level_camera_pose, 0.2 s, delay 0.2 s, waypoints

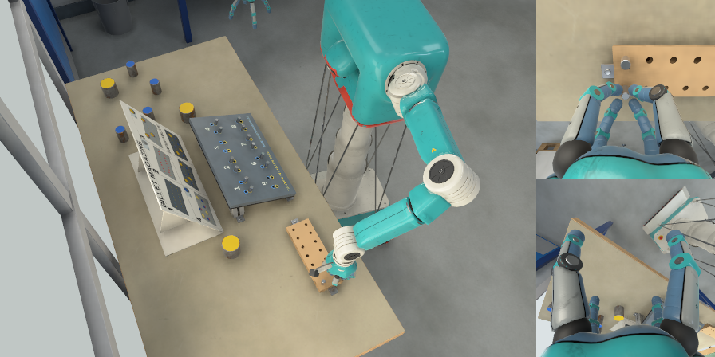R -64 1088 1428, 0 100 0, 26 0 -97, 126, tips 0 -73 123, 72 0 123, 0 72 123, -72 0 123. L 203 1256 478, 0 100 0, -94 0 35, 17, tips 0 15 123, 15 0 124, 0 -15 123, -15 0 123. Base. Camera 1303, 0 84 54, 100 0 0
R484772607500600500526500403126t500500500i500500500m500500500r500500500 L551814369500600500406500535017t500500500i500500500m500500500r500500500 B500500500

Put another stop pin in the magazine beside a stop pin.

L551815369499600500406499535000t500493500i491500500m500509500r509500500
